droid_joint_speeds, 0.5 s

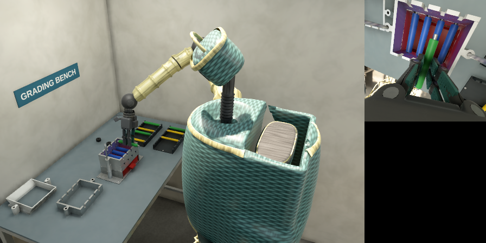R joints 126 48 36 114 116 50 40, 669 -245 167, -2 23 -97, 5 -97 -23, 17. Torso joints 699. Base. Camera -201 869 1084, 38 -78 -50, -90 -43 -1

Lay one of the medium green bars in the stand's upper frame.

[-0.22, -0.23, 0.20, -0.20, 0.16, -0.11, -0.01, 0.90, 0.000, 0.000, 0.000, 0.000]
